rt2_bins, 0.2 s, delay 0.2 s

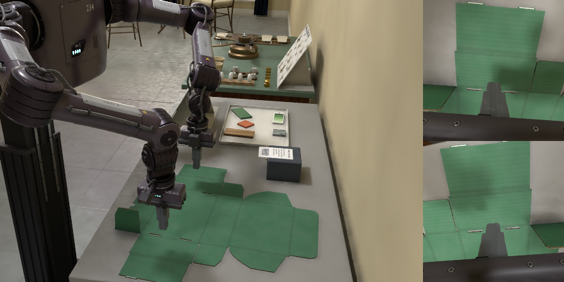R 447 -164 855, -1 7 -100, -99 -14 1, 0. L 401 160 855, 1 -7 -100, 99 14 0, 0. Base. Camera 885 -995 1546, -32 84 -44, 93 36 2

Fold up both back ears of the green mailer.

0 159 118 117 122 127 128 252 155 146 118 132 129 128 255 128 128 128
